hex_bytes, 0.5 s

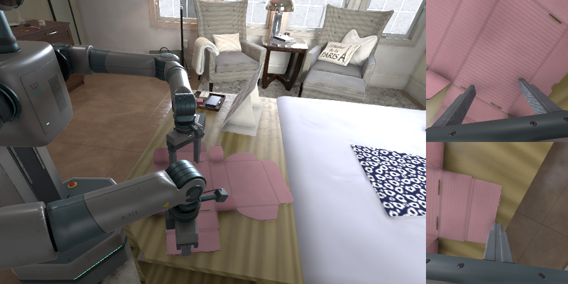R -46 609 344, -1 100 1, 16 1 -99, 0. L -77 610 679, 0 100 -1, -68 -1 -73, 100. Base. Camera 641, 2 59 81, 100 -4 0

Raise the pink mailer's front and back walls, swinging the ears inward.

801818816800800800FF38048008118097FC81D389800800800
